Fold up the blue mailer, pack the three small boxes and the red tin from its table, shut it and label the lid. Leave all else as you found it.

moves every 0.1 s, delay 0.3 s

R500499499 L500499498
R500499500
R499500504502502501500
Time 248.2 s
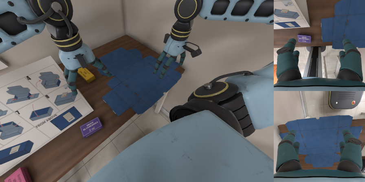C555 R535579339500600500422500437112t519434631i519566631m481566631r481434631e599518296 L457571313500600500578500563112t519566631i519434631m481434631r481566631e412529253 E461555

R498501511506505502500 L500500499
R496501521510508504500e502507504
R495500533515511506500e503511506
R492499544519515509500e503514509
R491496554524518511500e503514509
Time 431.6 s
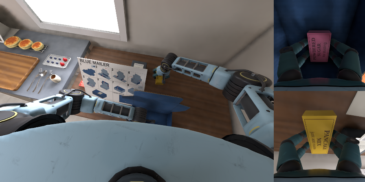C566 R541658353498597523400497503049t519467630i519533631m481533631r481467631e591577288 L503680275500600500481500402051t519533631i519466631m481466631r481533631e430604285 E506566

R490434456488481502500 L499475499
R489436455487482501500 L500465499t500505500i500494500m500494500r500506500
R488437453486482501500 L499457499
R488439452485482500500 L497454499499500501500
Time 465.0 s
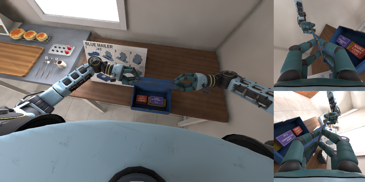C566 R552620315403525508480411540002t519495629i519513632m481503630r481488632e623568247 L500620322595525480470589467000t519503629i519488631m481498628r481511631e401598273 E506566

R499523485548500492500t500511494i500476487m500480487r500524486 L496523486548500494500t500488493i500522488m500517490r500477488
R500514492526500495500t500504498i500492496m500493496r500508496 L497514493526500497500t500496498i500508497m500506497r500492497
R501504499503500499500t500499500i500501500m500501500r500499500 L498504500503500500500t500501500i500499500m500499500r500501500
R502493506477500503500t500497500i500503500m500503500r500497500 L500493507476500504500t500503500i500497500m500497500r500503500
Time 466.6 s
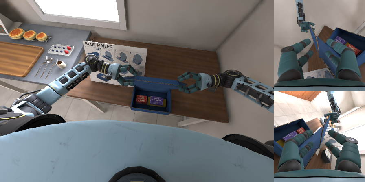C566 R559620315403525501480420556041t519473631i519531631m481527631r481474631e622568248 L493620325593525475465580451042t519527631i519470631m481473631r481527631e399595275 E506566

R531500517551476466500 L474500525558525519500
R530500517552475465500 L475500524559525519500
R530500515552475465500 L475500522559525519500
R529501515552475465500 L475501521559525519500
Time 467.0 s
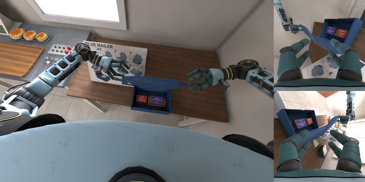C566 R573620319412548497453415523052t519466631i519534631m481534631r481466631e623564249 L481620332584548473448585492051t519534631i519466631m481466631r481534631e396588280 E506566

R529503515552475465500 L475504522559524519500
R526511515551476466500 L478512522558524519500
R522521514548478468500 L482522520555522518500
R511534510535484476500 L492534512540517513500
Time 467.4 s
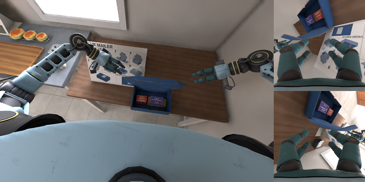C566 R583621324436576513427444461052t519466631i519534631m481534631r481466631e626558244 L472621340565576494440556558052t519534631i519466631m481466631r481534631e391582281 E506566

R500544506521490486500 L501544505524510508500
R492550503510496494500 L508550501511504503500
R489551501e496519516 L510551498
R491537499e496515514 L509537497
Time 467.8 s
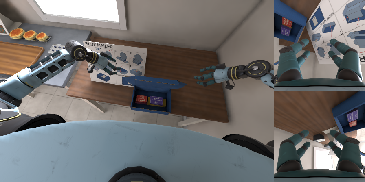C566 R591627331458580542431502427052t519466631i519534631m481534631r481466631e627554238 L466627348552581528454498589052t519534631i519466631m481466631r481534631e386579275 E506566

R495521498 L505521497
hold
R499502498
hold
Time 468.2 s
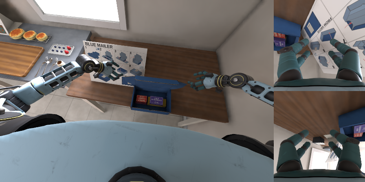C566 R589642332460578547435512425052t519466631i519534631m481534631r481466631e625560241 L468642348551579534458488590052t519534631i519466631m481466631r481534631e390585274 E506566

hold
hold
hold
L500499499
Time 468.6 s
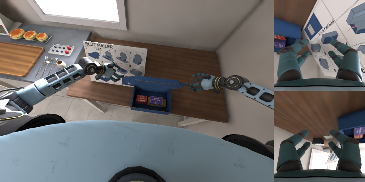C566 R588645332460579547434512426052t519466631i519534631m481534631r481466631e625561242 L469645348551579534458488590052t519534631i519466631m481466631r481534631e390586274 E506566

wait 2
R490499498 L506500496
R482499497 L511500493500501500500
R479500493 L512501489
R483500489 L509501486
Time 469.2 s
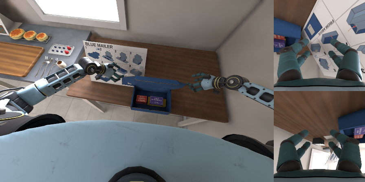C566 R588645332460579547434512426052t519466631i519534631m481534631r481466631e625561242 L469645348551579534458488590052t519534631i519466631m481466631r481534631e390586274 E506566

R487502484 L506501483
R489502481 L505501481
R486502480499500500500m500503500 L506502479
R484502480m500506501 L508502479m500494501
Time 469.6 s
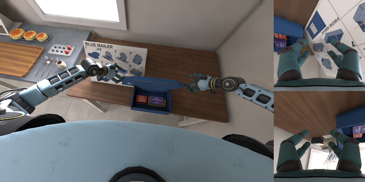C566 R583645330461579547434512426052t519466631i519534631m481533631r481466631e625561242 L472645346551579534458489590052t519534631i519466631m481466631r481534631e391587273 E506566

R486502486m500509501 L508501484m500491501
R492501492500501500500m500510501 Lm500490501
R496501497m500509500 Lm500491501
R499500499
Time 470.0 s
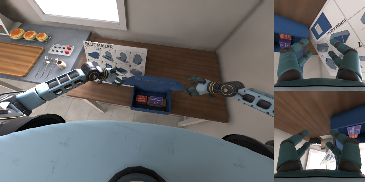C566 R580645324460579547434511425052t519466631i519534631m481528630r481466631e626559240 L474646340551579534459488590052t519534631i519466631m481472630r481534631e390587271 E506566

hold
hold
hold
R491499499498498501500m500502500 L508500496498503499500
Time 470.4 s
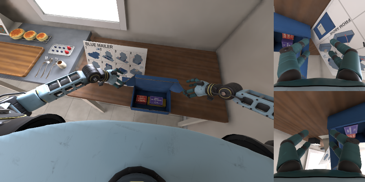C566 R578646322460579547434511426052t519466631i519534631m481536631r481466631e626559239 L475646338552579533459489590052t519534631i519466631m481465631r481534631e390587270 E506566

R483500500497494502500m500501500 L516501493497508498500m500498500
R476501501499487505500 L522502493498516493500
R475503502503480508500m500500501 L524503495501524488500m500499500
R476505503507474513500 L522504497503528481500
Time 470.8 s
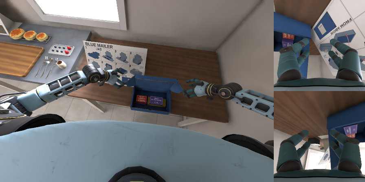C566 R577646322460579546435510425052t519466631i519534631m481536631r481466631e626559239 L476646337552579532460490591052t519534631i519466631m481464631r481534631e390588270 E506566

R479504505510470519500m500499500 L519505500504530477500
R479504506511469523500 L520504501504528475500m500499500
R477502508511471525500 L523502501503525476500
R473501507510476523500t500505500i500495500m500495500r500505500 L527501498502520480500t500495500i500505500m500504500r500495500
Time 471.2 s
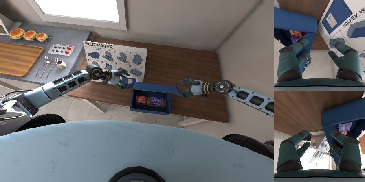C566 R570647323446575538449507414052t519466631i519534631m481535631r481466631e625563243 L483647335566573518480494598052t519534631i519466631m481465631r481534631e393589273 E506566

R470501506507483517500 L528500496502514486500m500505500
R471500504t500505500i500495500m500495500r500505500 L525500495501508492500t500495500i500505500m500505500r500495500
R477500502502496504500t500504500i500496500m500495500r500504500 L519499495t500496500i500505500m500505500r500495500
R483499500i500497499m500496499r500504499 L514499496t500499500i500502500m500502500r500499500
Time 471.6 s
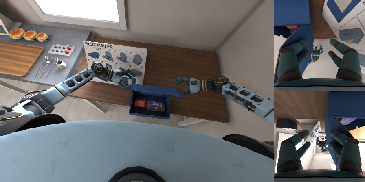C566 R562648325419554522478507403050t519467631i519533631m481535631r481467631e619576250 L491648335585553497508493599050t519533631i519467631m481465631r481533631e402596277 E506566

R487499500t500507499i500489498m500489498r500511498 L511499497t500495499i500508498m500508498r500492498
R488499500t500511497i500483495m500483495r500517495 L511500498t500491498i500514496m500514496r500486496
R489500501t500515495i500477493m500478493r500522493 L510500498t500497500i500504500m500503500r500497500
R490500502t500514496i500480493m500481493r500520493 L509500499t500497501i500503501m500503501r500498501
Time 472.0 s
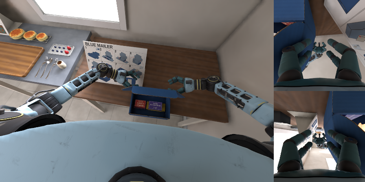C566 R553648326413546517486509401038t519473631i519527631m481528631r481473631e615581253 L499648334588547491514491599039t519528631i519472631m481470631r481528631e408599278 E506566

R490499502t500511497i500486495m500486495r500514495 L508499499t500498501m500501502r500500502
R491499502t500506500i500493499m500493499r500507499 L508499500m500503501r500498501
R492499502t500491504i500515507m500512506r500486506 L508499500t500496499i500506499m500506499r500494499
R493499502t500496505i500509507m500506506r500493506 L508499500t500492498i500513496m500513496r500487496
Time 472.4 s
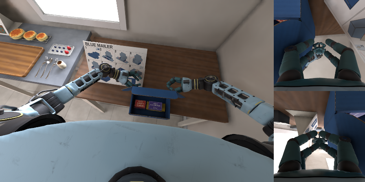C566 R550648326413546517486509401000t519489626i519505624m481507625r481494625e615582254 L502648333588547491514491599026t519522631i519480631m481477631r481521630e410600279 E506566

R493499502t500496502i500507504m500506503r500495503 L507499500t500487495i500520492m500520492r500480492
R494499502t500504499i500494498m500494498r500507498 L505500500t500487495i500520491m500520491r500481491
R494499501t500511495i500483493m500484493r500517493 L504500500t500490497i500515494m500514494r500486494
R495499501t500513495i500481491m500481491r500520491 L503499500t500507503i500491505m500492504r500508504
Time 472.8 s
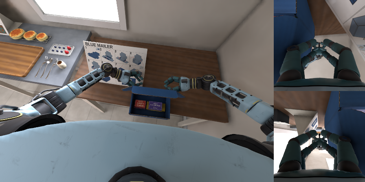C566 R547648328413546517486509401010t519486631i519512630m481513630r481487630e614582255 L505648334588547491515491599011t519515629i519488629m481486629r481513629e411600280 E506566

Rm500486493r500514493 L502499500t500505503i500493504m500495503r500505503
R497500500t500507497i500490495m500489495r500511494 Lt500505502m500495503r500505503
R499500499t500499500i500500499m500497499r500502499 L499500499t500503501i500494502m500496502r500505502
R501500498t500492502i500511503m500508502r500490502 L498499498t500504501i500492502m500494502r500507502
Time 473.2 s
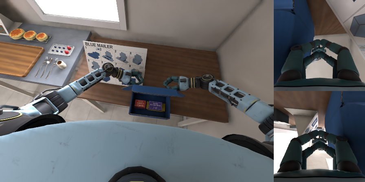C566 R546648328413546517486509401000t519492628i519503627m481506628r481495628e613583256 L506648334588547491514491599001t519511629i519495628m481492628r481508628e412600281 E506566

R502499497t500489503i500516504m500513503r500485503 L496499498t500504501i500491502m500493502r500507502
R506499496t500486502i500521504m500516503r500483503 L492499498t500507501i500489501m500490501r500510501
R513499494i500519502 L485500498
R520500493t500491500i500519501m500511501r500489501 L477500498t500508500i500491500m500491500r500509500
